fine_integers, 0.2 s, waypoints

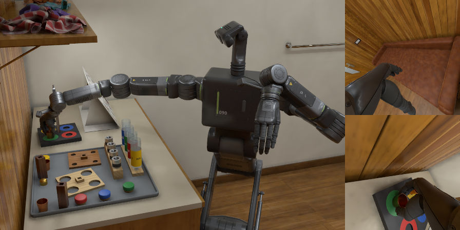R 196 -899 870, -12 4 -99, -29 -96 -1, 29, tips 14 23 124, 24 68 125, 6 68 125, -10 43 56, -22 42 51. L 498 148 1135, 0 0 -100, -100 0 0, 96, tips 15 12 123, 21 -106 124, 4 -106 125, -13 -107 122, -28 -104 102. Base. Camera 1610 198 1665, -88 -28 -38, -31 95 1
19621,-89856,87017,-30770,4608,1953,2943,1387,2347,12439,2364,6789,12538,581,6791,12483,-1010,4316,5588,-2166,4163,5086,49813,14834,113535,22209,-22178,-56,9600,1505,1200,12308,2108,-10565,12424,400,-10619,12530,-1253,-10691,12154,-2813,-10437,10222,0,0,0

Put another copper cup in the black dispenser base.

19688,-89797,87093,-30733,4599,2139,4538,1472,1426,12443,2397,7833,12556,582,7844,12508,-1010,4116,5888,-2166,4063,5386,49911,14770,113503,22219,-22170,-10,9600,1505,1200,12308,2108,-10565,12424,400,-10619,12530,-1253,-10691,12154,-2813,-10437,10222,6,9,0
